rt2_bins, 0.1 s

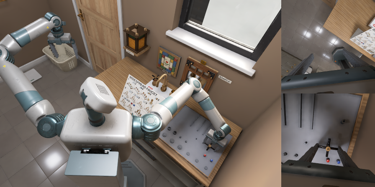R 180 -719 44, 0 0 -100, -66 -75 0, 83. L 605 321 515, 0 0 -100, 0 -100 0, 128. Base. Camera -328 -185 1279, 63 -1 -78, 2 -100 2

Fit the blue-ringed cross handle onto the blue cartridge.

0 129 129 138 128 128 128 110 128 128 128 128 128 128 0 128 128 128
